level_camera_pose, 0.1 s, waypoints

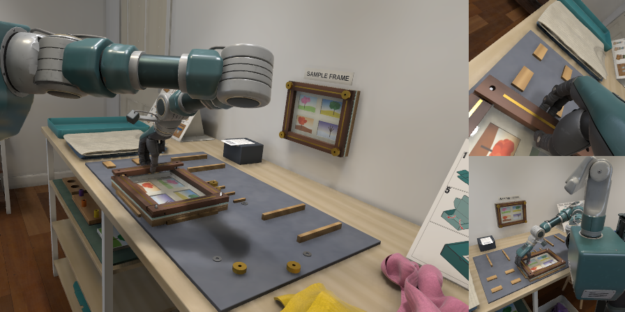R -218 327 961, 0 100 2, -61 -2 80, 25, tips 14 28 124, 23 68 125, 6 68 125, -10 43 56, -21 39 53. Base. Camera 1188, 3 27 96, 100 -10 0
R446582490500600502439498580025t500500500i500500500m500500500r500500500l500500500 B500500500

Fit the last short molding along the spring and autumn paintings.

R446582490500600502439498580010t501516495i499493498m500493498l501500500 B499500500
